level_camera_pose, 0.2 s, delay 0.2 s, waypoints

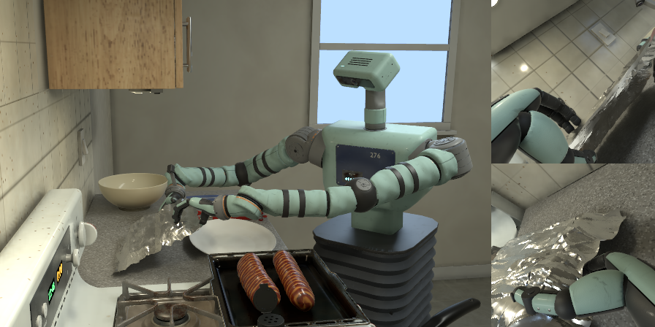R -210 501 1585, 49 19 -85, -71 65 -27, 55, tips 59 6 94, 17 73 105, 3 74 105. L -160 454 1394, -58 79 21, 76 61 -20, 32, tips 13 -15 104, 18 -61 105, 3 -60 105. Camera 562, 0 20 98, 100 -1 0
R447625646549519415429565473055t500500500i500500500m500500500 L460614598442579521576561480032t500500500i500500500m500500500

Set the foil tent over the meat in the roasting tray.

R447625646549520415428564474055t494500503 L460614599442579521577561480031t500498499i500502500m500501500
